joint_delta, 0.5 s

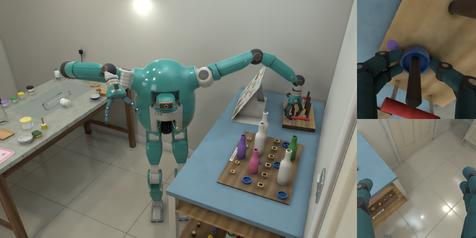R joints 115 88 -74 119 -95 60 -46, 532 -201 348, 72 27 -65, 35 -94 0, 126, tips 0 -75 146, 12 74 147, -12 74 147. L joints 56 119 -115 62 -17 56 23, 109 801 51, 9 0 -100, -16 99 -1, 37, tips 0 27 146, 12 -27 146, -12 -27 146. Torso joints 466. Base. Camera 1725 -21 1037, -86 5 -51, 7 100 -1

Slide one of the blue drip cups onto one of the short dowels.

Rt500500500i500500500m500500500 L500500500500500500500511t500508500i500493500m500493500 B500500500
